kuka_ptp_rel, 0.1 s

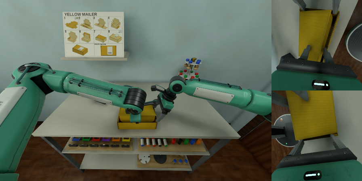R joints 92 48 -88 116 100 -73 -23, 511 -126 878, 0 35 -94, 100 1 0, 96. L joints 104 19 -97 123 74 -87 16, 476 0 899, 44 0 -90, -90 -1 -44, 47. Torso joints 490. Base. Head 0 35. Camera 141 -1 1299, 82 0 -57, 0 -100 0

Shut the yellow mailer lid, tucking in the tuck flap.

R: GRIP(96.0)
L: PTP_REL {A1 -0.01, A2 0.00, A3 0.08, A4 -0.07, A5 0.27, A6 0.00, A7 -0.15}
L: GRIP(45.7)
